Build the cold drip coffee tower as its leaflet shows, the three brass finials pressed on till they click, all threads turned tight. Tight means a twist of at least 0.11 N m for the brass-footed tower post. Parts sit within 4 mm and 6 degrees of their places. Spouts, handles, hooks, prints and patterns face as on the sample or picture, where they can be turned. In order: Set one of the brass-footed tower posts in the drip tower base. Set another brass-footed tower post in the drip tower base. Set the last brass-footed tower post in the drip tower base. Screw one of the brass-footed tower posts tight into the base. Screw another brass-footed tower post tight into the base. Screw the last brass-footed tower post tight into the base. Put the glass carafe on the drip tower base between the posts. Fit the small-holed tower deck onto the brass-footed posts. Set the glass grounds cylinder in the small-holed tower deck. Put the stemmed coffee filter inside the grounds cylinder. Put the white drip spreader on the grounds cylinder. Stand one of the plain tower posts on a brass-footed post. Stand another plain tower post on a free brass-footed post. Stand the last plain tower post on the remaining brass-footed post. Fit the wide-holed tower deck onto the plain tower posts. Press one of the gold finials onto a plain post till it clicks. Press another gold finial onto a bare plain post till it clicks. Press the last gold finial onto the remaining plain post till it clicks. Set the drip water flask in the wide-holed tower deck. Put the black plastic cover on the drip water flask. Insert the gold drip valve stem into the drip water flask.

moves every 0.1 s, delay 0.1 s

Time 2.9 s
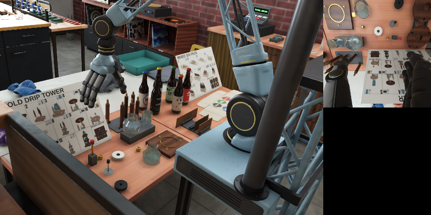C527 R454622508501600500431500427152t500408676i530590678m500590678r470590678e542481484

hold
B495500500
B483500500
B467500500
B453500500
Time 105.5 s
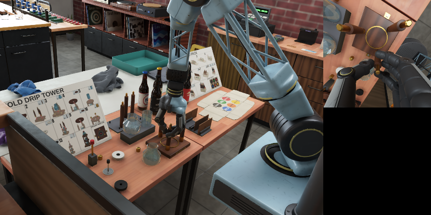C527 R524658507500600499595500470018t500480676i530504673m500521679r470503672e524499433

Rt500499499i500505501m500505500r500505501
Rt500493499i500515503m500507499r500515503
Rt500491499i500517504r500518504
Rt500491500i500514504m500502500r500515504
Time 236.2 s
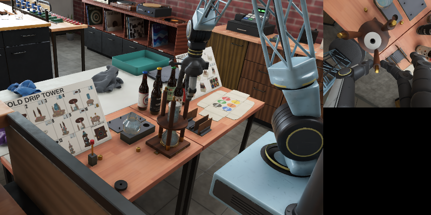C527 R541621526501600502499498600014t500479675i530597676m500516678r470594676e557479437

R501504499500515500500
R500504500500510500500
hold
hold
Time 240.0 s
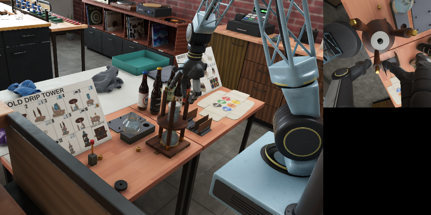C527 R541624526500600502459498591032t500471675i530613667m500526678r470612667e560478441

Ri500508494r500510492
Ri500505496r500506495
Ri500505496
R500498500i500506495
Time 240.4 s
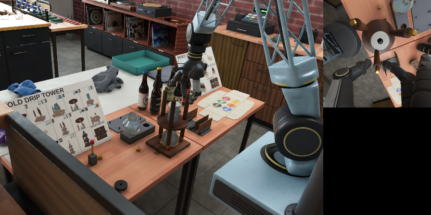C527 R541624526500600502459498591031t500472676i530619662m500526678r470623658e560478441

R500491500r500501499
R500483500
R500476500
R500472500i500502498
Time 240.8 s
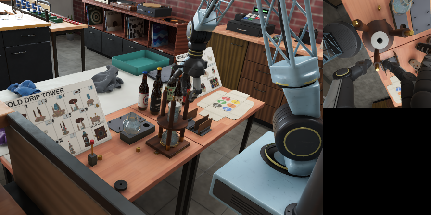C527 R541618526500600502459498591031t500472676i530623659m500526678r470624657e564476438

R500473500m500500501
R500478500
R500488500500500500500i500503497
Ri500503497
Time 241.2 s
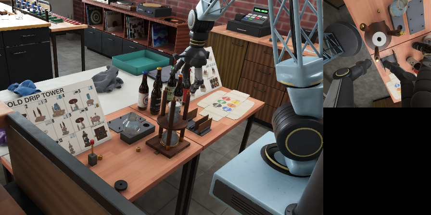C527 R541609526500600502459498591031t500472676i530622659m500526678r470624657e571473435

R500500500
hold
Rt500499500m500501500
Rt500486503i500503497m500514502
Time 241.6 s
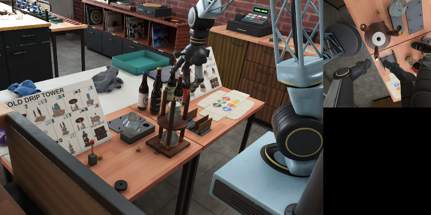C527 R541609526500600502459498591031t500472676i530622659m500526678r470624657e571473435

Rt500455503i500500499m500544502r500498502
Rt500430493i500498500m500571492r500495503
Rt500427481i500501497m500572482
Rt500447478i500503496m500542485
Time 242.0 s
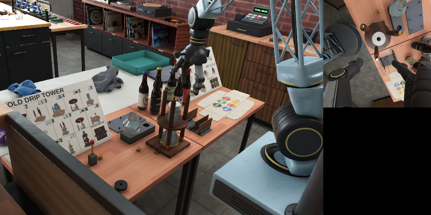C527 R541609526500600502459498591152t500412675i530618663m500592675r470620660e571473435

Rt500469483i500504495m500526485r500499500
Rt500485490i500499499
Rt500492494
Rt500498498
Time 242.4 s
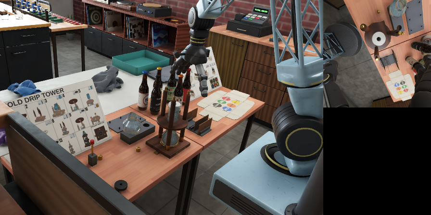C527 R541609526500600502459498591152t500384659i530620659m500616661r470619660e571473435

Rt500497497
R499501499500499500500t500504504i500498501m500498501r500498501
R492503495500492500500t500508507i500494503m500494503r500494503
R483507489500485500500t500512510i500491505m500491506r500491505
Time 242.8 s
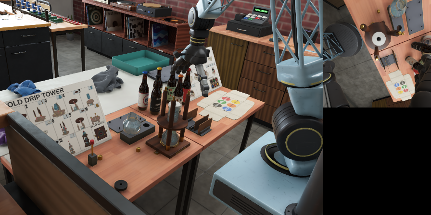C527 R540610526500600502455498589152t500384660i530615662m500615662r470616662e571473435

R471512482500481500500t500512510i500490507m500489508r500489507
R461516477500481500500t500512509i500489508m500489508r500489508e485505496
R455518473499481500500t500512508i500488509m500489508r500489508e481506495
R453519471499480500500t500508505i500488508m500489507r500489507e480507496
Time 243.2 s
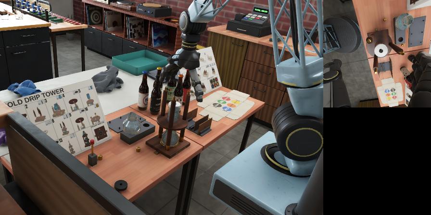C527 R528615518500600502436499576152t500396669i530604669m500604670r470605669e565475433

R452519471500480501500t500507504i500489507m500493504r500489507e480507497
R452519472500481501500t500505503i500495503m500494503r500495503
R452519471500481500500i500496502m500495502r500496502
R452519471499481500500t500502501m500499501
